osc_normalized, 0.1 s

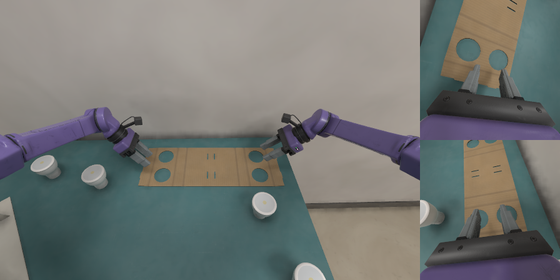R 583 -203 89, -1 72 -69, 100 2 0, 44. L 563 249 66, -10 -55 -83, -98 -11 19, 44. Base. Camera 130 1 641, 68 1 -73, 2 -100 0

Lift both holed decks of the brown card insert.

[0.000, 0.012, -0.048, -0.011, -0.004, 0.001, 0.06, 0.025, -0.072, -0.011, -0.077, -0.079, -0.019, 0.06, 0.000, 0.000, 0.000]
